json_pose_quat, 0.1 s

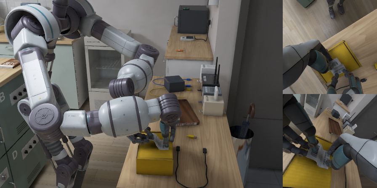R 699 -235 101, 1 0 -100, -5 100 0, 23, tips 21 36 153, 30 80 154, 6 80 154. L 613 -260 121, 77 14 -62, 60 15 78, 1, tips 21 -46 153, 30 -67 154, 5 -67 154. Base. Camera 931 -1297 820, -29 86 -42, 95 31 0
{"right": {"position": [0.699, -0.235, 0.101], "rotation": [0.003, -0.023, 1.000, 0.000], "gripper": 0.023, "thumb": [0.021, 0.036, 0.153], "index": [0.030, 0.080, 0.154], "middle": [0.006, 0.080, 0.154]}, "left": {"position": [0.613, -0.260, 0.121], "rotation": [0.286, 0.561, 0.704, 0.328], "gripper": 0.001, "thumb": [0.021, -0.046, 0.153], "index": [0.030, -0.067, 0.154], "middle": [0.005, -0.067, 0.154]}, "base": [0.000, 0.000, 0.000]}

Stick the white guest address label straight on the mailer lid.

{"right": {"position": [0.699, -0.236, 0.092], "rotation": [0.002, -0.024, 1.000, 0.001], "gripper": 0.025, "thumb": [0.021, 0.035, 0.153], "index": [0.030, 0.080, 0.155], "middle": [0.005, 0.080, 0.154]}, "left": {"position": [0.615, -0.261, 0.121], "gripper": 0.023, "thumb": [0.021, -0.035, 0.153], "index": [0.030, -0.082, 0.154], "middle": [0.006, -0.079, 0.154]}}
